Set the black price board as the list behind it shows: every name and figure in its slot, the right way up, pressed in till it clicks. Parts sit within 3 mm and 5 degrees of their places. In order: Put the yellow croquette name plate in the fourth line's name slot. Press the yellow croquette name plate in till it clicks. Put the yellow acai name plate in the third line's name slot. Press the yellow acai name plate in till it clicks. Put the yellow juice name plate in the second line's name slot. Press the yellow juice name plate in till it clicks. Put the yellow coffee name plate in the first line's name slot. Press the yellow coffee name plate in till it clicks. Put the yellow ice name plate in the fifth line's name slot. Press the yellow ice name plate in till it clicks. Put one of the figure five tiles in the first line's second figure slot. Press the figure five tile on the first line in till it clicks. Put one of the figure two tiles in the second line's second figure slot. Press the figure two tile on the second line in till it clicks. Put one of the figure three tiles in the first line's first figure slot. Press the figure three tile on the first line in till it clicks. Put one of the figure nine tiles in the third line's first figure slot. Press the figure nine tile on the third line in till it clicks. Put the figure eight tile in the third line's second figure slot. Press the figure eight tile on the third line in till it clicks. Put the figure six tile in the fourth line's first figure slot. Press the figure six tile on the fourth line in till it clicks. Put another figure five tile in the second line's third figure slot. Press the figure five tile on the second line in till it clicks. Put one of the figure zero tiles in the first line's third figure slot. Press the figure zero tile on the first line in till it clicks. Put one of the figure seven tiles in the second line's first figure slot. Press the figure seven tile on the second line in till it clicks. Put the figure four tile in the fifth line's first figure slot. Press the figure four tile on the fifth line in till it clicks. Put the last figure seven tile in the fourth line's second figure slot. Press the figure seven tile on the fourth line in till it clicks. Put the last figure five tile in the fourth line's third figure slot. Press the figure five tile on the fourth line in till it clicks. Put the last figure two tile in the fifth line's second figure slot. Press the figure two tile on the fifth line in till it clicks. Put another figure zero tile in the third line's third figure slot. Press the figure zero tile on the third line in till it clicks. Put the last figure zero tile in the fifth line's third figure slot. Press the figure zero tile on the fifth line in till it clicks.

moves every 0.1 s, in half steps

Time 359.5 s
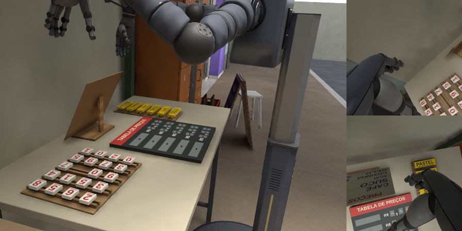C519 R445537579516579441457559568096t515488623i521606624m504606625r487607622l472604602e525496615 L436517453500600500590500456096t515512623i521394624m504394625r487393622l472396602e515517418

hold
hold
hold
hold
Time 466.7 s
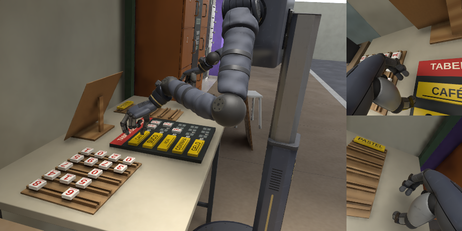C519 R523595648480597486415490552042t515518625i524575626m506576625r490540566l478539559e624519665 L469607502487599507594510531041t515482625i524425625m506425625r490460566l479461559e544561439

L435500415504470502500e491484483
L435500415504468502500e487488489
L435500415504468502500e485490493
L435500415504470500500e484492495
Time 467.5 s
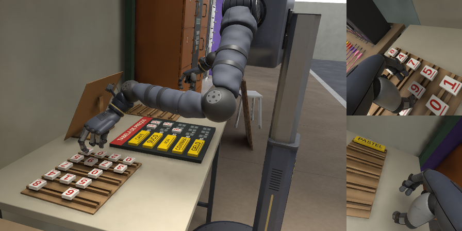C519 R523595648480597486415490552042t515518625i524575626m506576625r490540566l478539559e624519665 L440607464483598508570506571041t515482625i524425625m506425625r490460566l479461559e536557435

L435500417504468502500e463496513
L435500417504470502500e459496513
L435500415504470502500e453494516
L435500415506470500500
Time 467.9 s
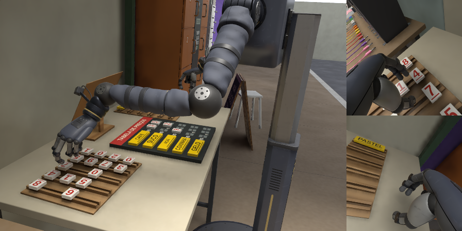C519 R523595648480597486415490552042t515518625i524575626m506576625r490540566l478539559e624519665 L425608445481598508551503586041t515482625i524425625m506425625r490460566l479461559e527556438

L435502415504470500500
L437508417504470502500
L451520432504474502500
L469534458502484502500
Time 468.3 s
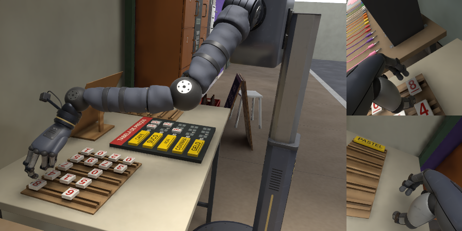C519 R523595648480597486415490552042t515518625i524575626m506576625r490540566l478539559e624519665 L413611429480598508533499594041t515482625i524425625m506425625r490460566l479461559e513553445

L485532481498492500500
L496516494498498500500
hold
hold
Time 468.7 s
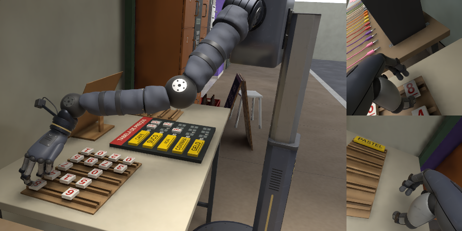C519 R523595648480597486415490552042t515518625i524575626m506576625r490540566l478539559e624519665 L412614428479598507531500595041t515482625i524425625m506425625r490460566l479461559e510553448

hold
L498518500500498500500
L498532500
L498532500
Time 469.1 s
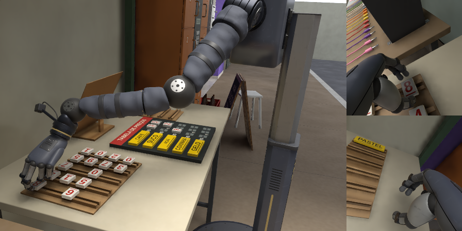C519 R523595648480597486415490552042t515518625i524575626m506576625r490540566l478539559e624519665 L412618428479598507530499595041t515482625i524425625m506425625r490460566l479461559e509553450

L500520498
L500510500
hold
L500500500
hold
Lt500495500i500504500m500504500
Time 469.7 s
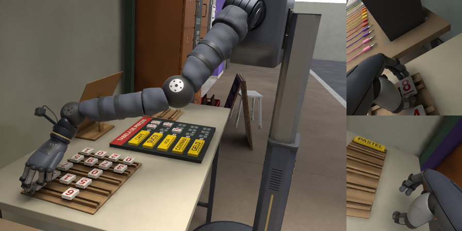C519 R523595648480597486415490552042t515518625i524575626m506576625r490540566l478539559e624519665 L412620427479598507530500595041t515482625i524425625m506425625r490460566l479461559e508553451

Lm500505500
Lt500495500i500504500m500505500
Lt500500499i500504500m500502500
Lt500496499i500501500
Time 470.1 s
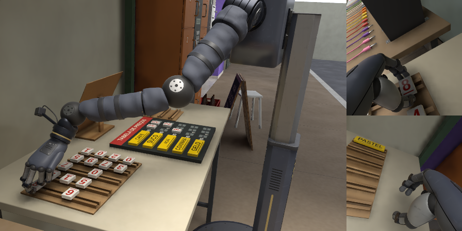C519 R523595648480597486415490552042t515518625i524575626m506576625r490540566l478539559e624519665 L412620427479598507530500595036t515480625i524429625m506429625r490460566l479461559e508553451

Lt500491499i500502500m500503499r500500499l500500499
Lt501486498i499503499m500505498r500500497l500500497
Li499505499
L500496500t501487497i499506499m500506498r500500497
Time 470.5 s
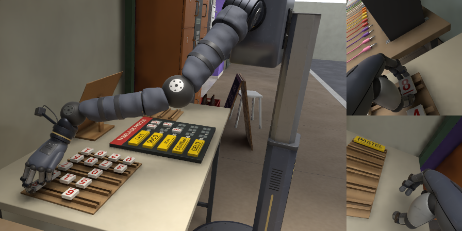C519 R523595648480597486415490552042t515518625i524575626m506576625r490540566l478539559e624519665 L412620427479598507530500595034t515478625i524429625m506429625r490460563l479460557e508553451

L500472500r500500497l501499498
L504446504l501499498
L522440524500508500500r500500497l501499498e537500461
L542448551500516500500r500499497l500500498e555506454
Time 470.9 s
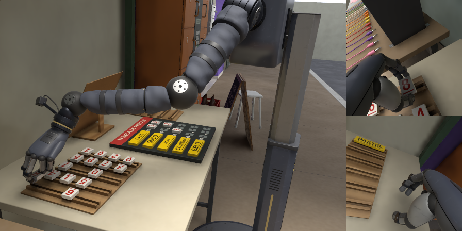C519 R523595648480597486415490552042t515518625i524575626m506576625r490540566l478539559e624519665 L413611430479598507532500595033t515477624i524429625m506429625r490460560l479459554e512553446

L558470570500524500500
L564486581500528500500r500499498l500500498
L567498587500530500500
L567502587500530500500
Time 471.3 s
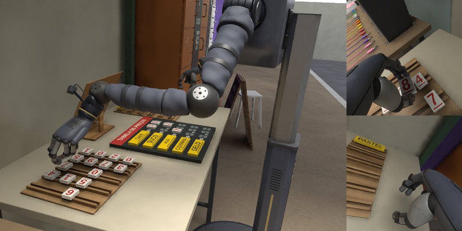C519 R523595648480597486415490552042t515518625i524575626m506576625r490540566l478539559e624519665 L427607447480598510550501586033t515477624i524429625m506429625r490459558l479459552e527556439

L567504587502530498500r500499499l500499499e551504482
L567504587502530498500e545502485
L567502585502528500500e541502489
L567502585500528500500r500499499e537504491
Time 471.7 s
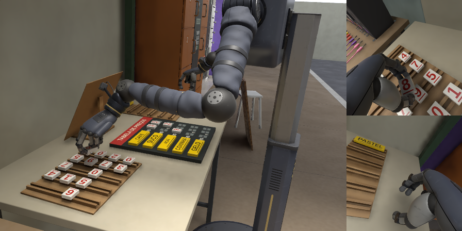C519 R523595648480597486415490552042t515518625i524575626m506576625r490540566l478539559e624519665 L442607466484598515568500573033t515477624i524429625m506429625r490458557l478458551e537557436

L567502585500530500500e534504493
L567504585502530498500e530506498
L567502585502530498500e526506502
L565500585500528500500e522506504
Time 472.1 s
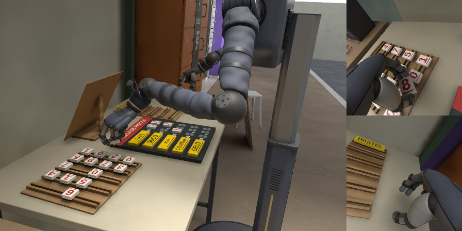C519 R523595648480597486415490552042t515518625i524575626m506576625r490540566l478539559e624519665 L457607485488598518583500556033t515477624i524429625m506429625r490457556l478458551e544559435

L565502585500528500500e519508507
L567502585500530500500e517510509
L567502585502530500500e515512513
L567502585502528500500e511514517
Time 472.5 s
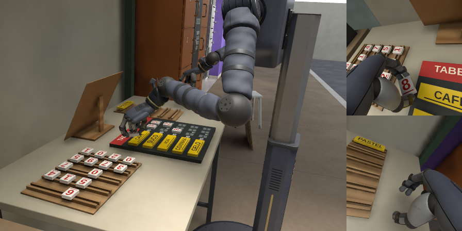C519 R523595648480597486415490552042t515518625i524575626m506576625r490540566l478539559e624519665 L471608504491598520593501537033t515477624i524429625m506429625r490457556l478458551e548561438

L567502585500528498500
L565502585500530498500
L565500587502530500500
L565500587502530500500e506520532
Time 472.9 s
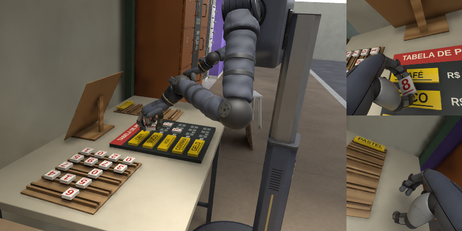C519 R523595648480597486415490552042t515518625i524575626m506576625r490540566l478539559e624519665 L486608523496598521599500516033t515477624i524429625m506429625r490457556l478458551e550565444

L567500585500530500500e503520536
L567502585500528500500e505520540
L565502585500528500500e505522544
L565502585500530500500e504522546
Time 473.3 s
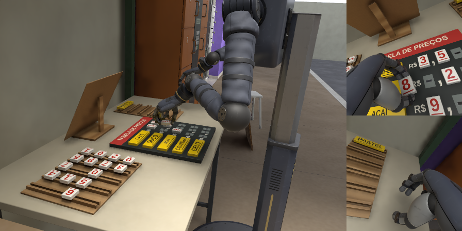C519 R523595648480597486415490552042t515518625i524575626m506576625r490540566l478539559e624519665 L501608541501598521600501494033t515477624i524429625m506429625r490457556l478458551e551570453

L565506585502530500500e504520548
L562512579502526498500e506516546
L546526557500518498500e505510534
L525536532500512500500e503506518
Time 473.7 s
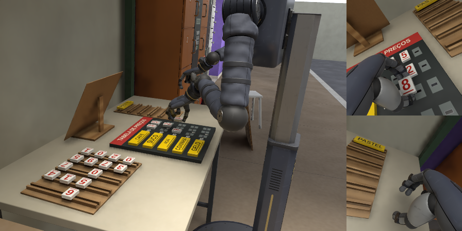C519 R523595648480597486415490552042t515518625i524575626m506576625r490540566l478539559e624519665 L514611558505598521597500475033t515477624i524429625m506429625r490457556l478458551e552574462

L509524513e502502504
L502508502
hold
hold
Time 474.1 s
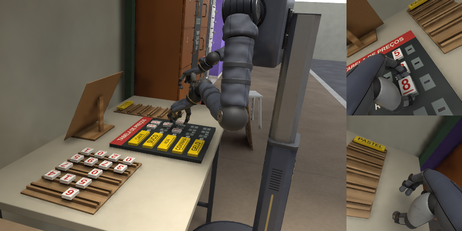C519 R523595648480597486415490552042t515518625i524575626m506576625r490540566l478539559e624519665 L515615560506598521596500472033t515477624i524429625m506429625r490457556l478458551e553574463

L500504500
L500510500500498500500
L500514500
L500514500
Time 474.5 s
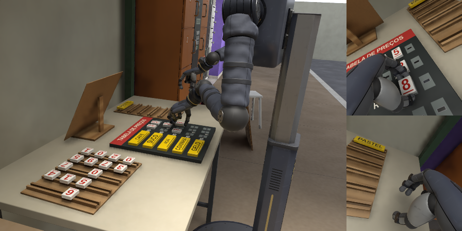C519 R523595648480597486415490552042t515518625i524575626m506576625r490540566l478539559e624519665 L515617560505598521596500473033t515477624i524429625m506429625r490457556l478458551e553574463

L500512500
L500510500
hold
hold
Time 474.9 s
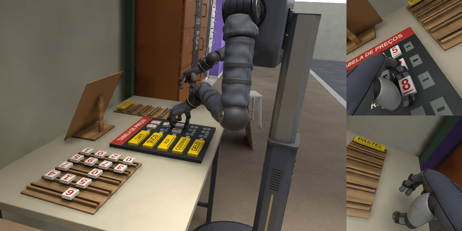C519 R523595648480597486415490552042t515518625i524575626m506576625r490540566l478539559e624519665 L515619560505598521596500473033t515477624i524429625m506429625r490457556l478458551e553574463

hold
Lt500494499i500503499m500503499
Lt500501500i500501500m500501500
Lt500502500i500498500m500499500
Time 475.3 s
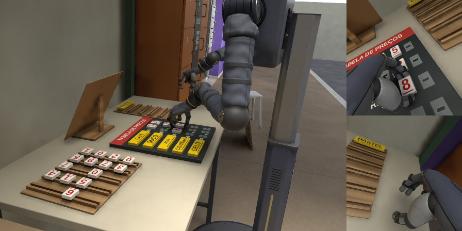C519 R523595648480597486415490552042t515518625i524575626m506576625r490540566l478539559e624519665 L515619560505598521596500473035t515478624i524429625m506428625r490457556l478458551e553574463

Lt500502500i500497500m500497500
Lt500503500i500496500m500496500
L500500500t500502500
Li500499500
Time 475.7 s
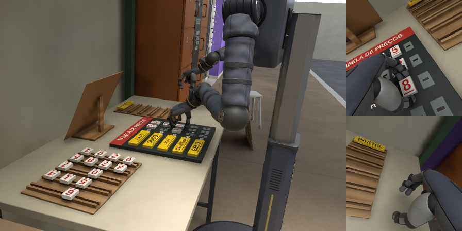C519 R523595648480597486415490552042t515518625i524575626m506576625r490540566l478539559e624519665 L515619560505598521596500473041t515481624i524424625m506426625r490457556l478458551e553574463

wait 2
Lm500498500
L498490500
L500474500
L488472503502500506500m500500501r500501502l500501501
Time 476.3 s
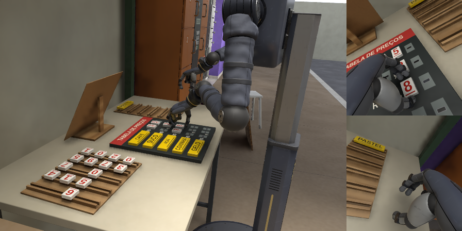C519 R523595648480597486415490552042t515518625i524575626m506576625r490540566l478539559e624519665 L515616560505598521596500473042t515481624i524425625m506424625r490457556l478458551e553574463

L465484509505502516500m500501500r500501504l501503503
L459502511505502516500r500503505l501502505
L478518506503500508500r500501506l500501503e488500501
L496528500l500500502
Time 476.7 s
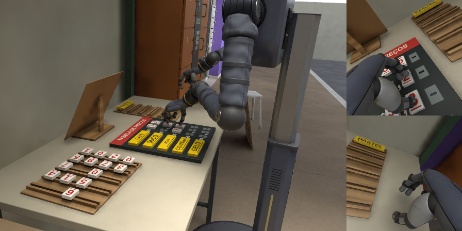C519 R523595648480597486415490552042t515518625i524575626m506576625r490540566l478539559e624519665 L508616562497597524596510473042t515482624i524425625m506425625r490460562l479461555e551574464

L502532498r500499503l500500502
L502536496r500500502
L498536498l500500502
hold
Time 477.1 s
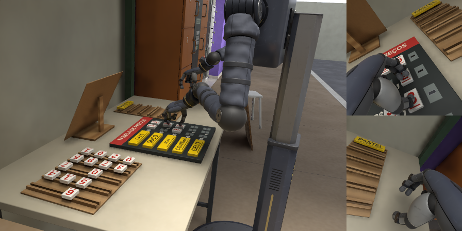C519 R524595647480597486415490552042t515518625i524575626m506576625r490540566l478539559e624519665 L509616562498597525596509473040t515479623i524425625m506425625r490460565l478461557e550574464

Lt501503502l500500502
Lt501503502
L498518498
L498490496t501503502
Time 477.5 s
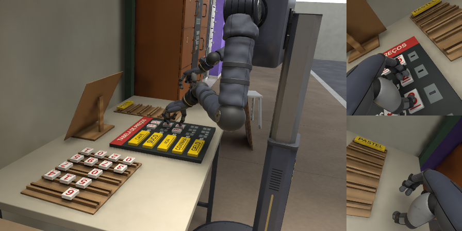C519 R524595647480597486415490552042t515518625i524575626m506576625r490540566l478539559e624519665 L509616561499597524596508472040t516480624i524425625m506425625r490460565l478461559e550574464

L489466483498494504500
L477448456498486502500r500500501e498492476
L466458426496478498500t499499499e495486464
L459476409494472494500e499482458
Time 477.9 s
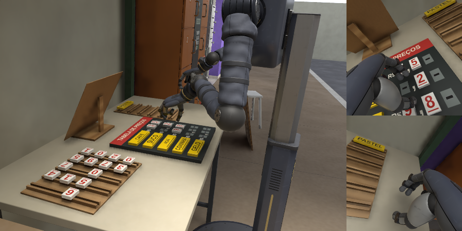C519 R523595648480597486415490552042t515518625i524575626m506576625r490540566l478539559e624519665 L504608553496598521598508482043t515483625i524425625m506425625r490460566l478461559e550573459

L452492401492470495500e501480456
L448500402492470495500e499480456
L450502404492470495500e497480458
L452500401492470495500e495480460
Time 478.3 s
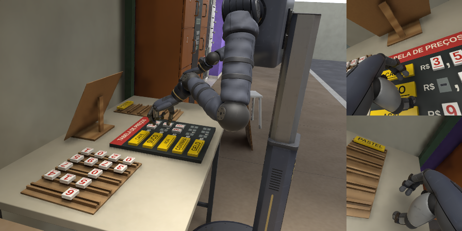C519 R523595648480597486415490552042t515518625i524575626m506576625r490540566l478539559e624519665 L493607531497599515600503504042t515482624i524425625m506425625r490460566l478461559e550568449

L450500402492468495500e493480464
L450500402491468493500
L450500402491470493500
L450502402492470495500
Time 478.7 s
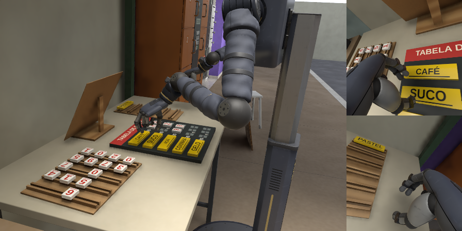C519 R523595648480597486415490552042t515518625i524575626m506576625r490540566l478539559e624519665 L482607509499600508596498527042t515482624i524425625m506425625r490460566l478461559e549564442

L450502402492470495500e488480473
L450500402491470493500e482480477
L450500402491470493500e483484481
L450500402492470495500e483486485
